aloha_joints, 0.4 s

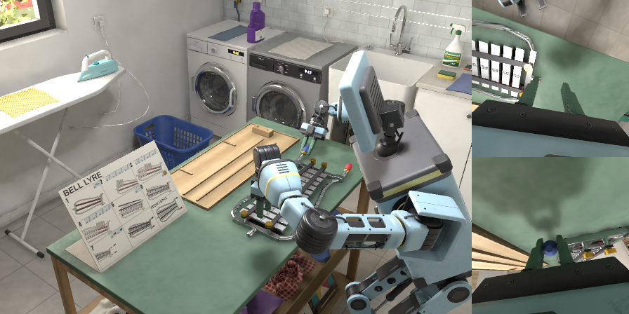R joints 126 118 -103 104 -56 73 -76, 306 -549 36, 35 53 -77, -83 56 1, 25. L joints 129 21 -82 90 -81 101 -140, 513 68 167, 1 0 -100, 51 86 0, 44. Torso joints 379. Base. Camera 575 1359 1145, 2 -86 -51, -100 -3 0
[2.246, 0.363, -1.424, 1.575, -1.416, 1.768, -2.439, 0.40, 2.201, 2.057, -1.790, 1.817, -0.986, 1.273, -1.335, 0.23, 0.379, 0.000, 0.000, 0.000]

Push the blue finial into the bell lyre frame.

[2.246, 0.363, -1.424, 1.575, -1.416, 1.768, -2.440, 0.40, 2.196, 2.045, -1.801, 1.837, -0.991, 1.241, -1.317, 0.00, 0.379, 0.000, 0.000, 0.000]
